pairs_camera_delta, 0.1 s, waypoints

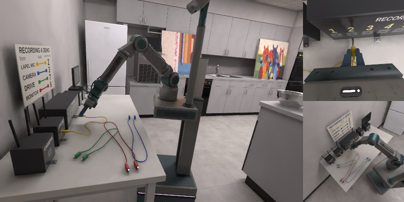R -447 81 985, -59 80 11, -26 -32 91, 13. Base. Camera 470, 8 -95 -29

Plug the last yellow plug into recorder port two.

position x=-11 y=+5 z=+0 rotation rx=+0.0 ry=+0.5 rz=-1.7 grip=-13 | base forward=+0 left=+0 turn_left=+0.0
